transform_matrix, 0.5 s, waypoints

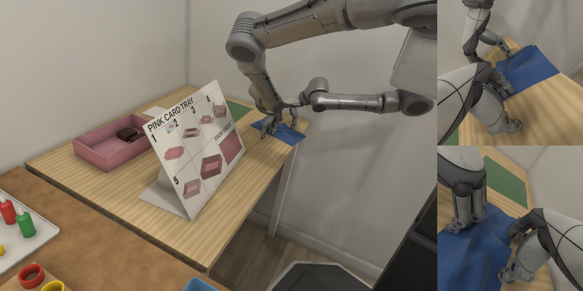R 552 -246 16, 1 0 -100, 100 -2 1, 67, tips 12 8 134, 25 91 135, 6 91 135, -12 86 131. L 537 -102 19, -1 8 -100, -13 99 8, 53, tips 13 -15 134, 25 -84 136, 7 -85 135, -12 -87 131. Base. Camera -43 835 630, 57 -62 -54, -70 -71 7
right matrix: 0.019 1.000 0.012 0.552 1.000 -0.019 0.002 -0.246 0.002 0.012 -1.000 0.016; gripper: 0.067; thumb: 0.012 0.008 0.134; index: 0.025 0.091 0.135; middle: 0.006 0.091 0.135; ring: -0.012 0.086 0.131
left matrix: -0.992 -0.128 -0.010 0.537 -0.128 0.989 0.079 -0.102 0.000 0.079 -0.997 0.019; gripper: 0.053; thumb: 0.013 -0.015 0.134; index: 0.025 -0.084 0.136; middle: 0.007 -0.085 0.135; ring: -0.012 -0.087 0.131
base: 0.000 0.000 0.000

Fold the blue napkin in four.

right matrix: 0.018 1.000 0.016 0.552 1.000 -0.018 0.002 -0.247 0.002 0.016 -1.000 0.014; gripper: 0.066; thumb: 0.012 0.010 0.134; index: 0.025 0.092 0.136
left matrix: -0.992 -0.128 -0.010 0.536 -0.128 0.988 0.086 -0.109 -0.001 0.087 -0.996 0.017; gripper: 0.057; index: 0.025 -0.090 0.136; middle: 0.007 -0.088 0.135
